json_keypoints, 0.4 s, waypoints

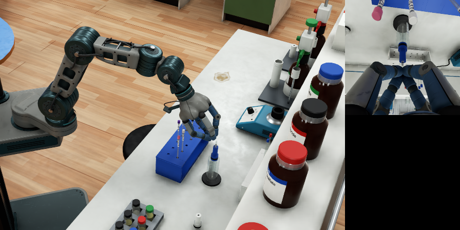R 617 -437 207, 45 -35 -82, 89 20 40, 4, tips 0 -11 157, 12 0 157, 0 12 157, -12 0 157. Camera 99 -1512 1253, 26 73 -63, 95 -30 4
{"arm": {"points": [563.1, -394.7, 305.4, 606.1, -439.7, 202.1, 627.7, -434.9, 211.8], "thumb": [0.0, -10.7, 156.9], "index": [11.6, 0.0, 156.8], "middle": [0.0, 12.4, 157.0], "ring": [-11.9, 0.0, 156.9]}}

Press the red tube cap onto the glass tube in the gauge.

{"arm": {"points": [563.9, -395.8, 304.0, 609.3, -440.6, 201.9, 627.1, -436.6, 210.0], "thumb": [0.0, -5.4, 154.3], "index": [3.1, 0.0, 152.3], "middle": [0.0, 3.5, 152.4], "ring": [-3.5, 0.0, 152.3]}}
